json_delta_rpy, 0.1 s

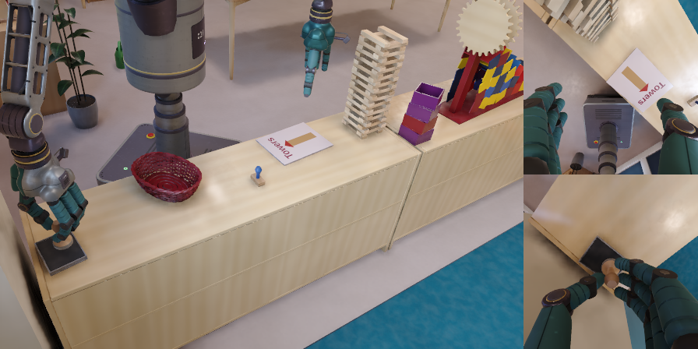R 74 -950 135, 0 0 -100, 100 2 0, 27, tips 0 -27 232, 37 20 234, 0 28 235, -37 20 234. L 652 -23 245, 0 0 -100, 0 -100 0, 202, tips 0 120 232, 37 -117 234, 0 -117 234, -37 -117 234. Camera 800 -1675 1079, -15 75 -64, 97 24 5

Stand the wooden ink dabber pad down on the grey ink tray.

{"right": {"position": {"x": -0.4, "y": -0.5, "z": -0.1}, "grip": 0.06}, "left": {"position": {"x": 0.0, "y": -0.1, "z": 0.0}}}
